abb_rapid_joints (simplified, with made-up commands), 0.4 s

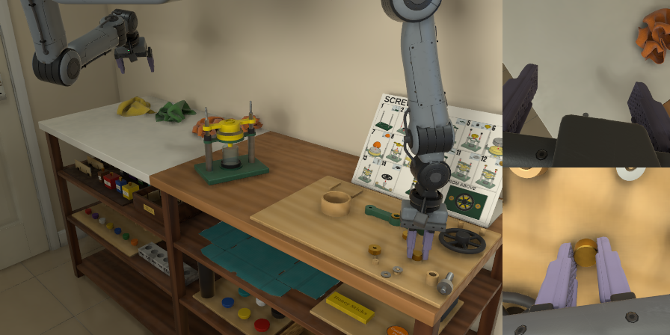R joints 23 67 -121 61 5 7 103, 75 -626 29, 0 0 -100, 0 100 0, 23. L joints 12 9 -2 94 3 -74 18, 608 324 320, 54 16 -83, 31 -95 2, 94. Torso joints 781. Base. Camera -896 -480 648, 89 23 -40, 24 -97 -2
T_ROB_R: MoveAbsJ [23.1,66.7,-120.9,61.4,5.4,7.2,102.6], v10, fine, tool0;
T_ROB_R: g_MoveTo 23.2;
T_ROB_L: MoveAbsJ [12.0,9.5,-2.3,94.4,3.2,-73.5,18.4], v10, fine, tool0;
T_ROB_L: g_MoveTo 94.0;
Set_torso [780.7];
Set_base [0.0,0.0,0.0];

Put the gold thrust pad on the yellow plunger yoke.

T_ROB_R: MoveAbsJ [24.3,68.6,-121.0,64.2,4.6,6.4,101.5], v30, fine, tool0;
T_ROB_R: g_MoveTo 0.5;
